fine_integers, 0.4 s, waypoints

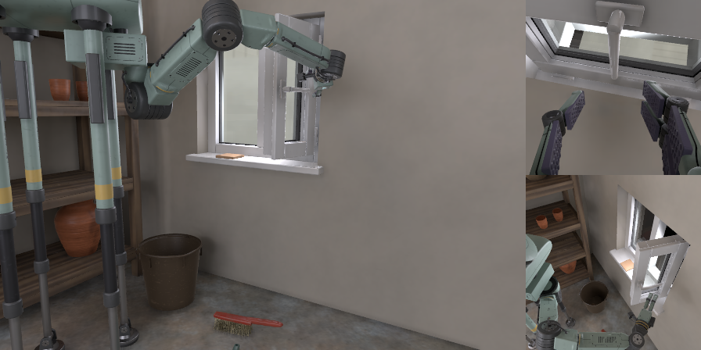R 800 70 960, 20 97 -16, -9 18 98, 70. Camera 236 -1192 873, 28 94 -18, 96 -28 2
80023,7043,95951,877,22394,18756,6965

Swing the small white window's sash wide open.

done
